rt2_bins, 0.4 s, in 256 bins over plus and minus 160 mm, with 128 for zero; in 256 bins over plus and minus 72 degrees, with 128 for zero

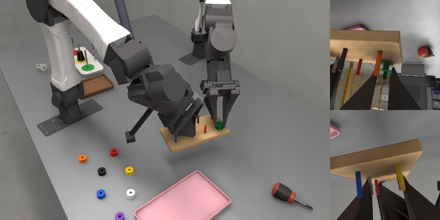R 421 -152 108, 27 73 -62, -93 36 1, 44. L 467 -85 116, 57 -44 -69, 65 76 4, 19. Camera 790 -563 616, -57 52 -63, 67 74 0

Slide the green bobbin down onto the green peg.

0 128 128 128 128 128 128 140 128 128 126 128 128 128 150
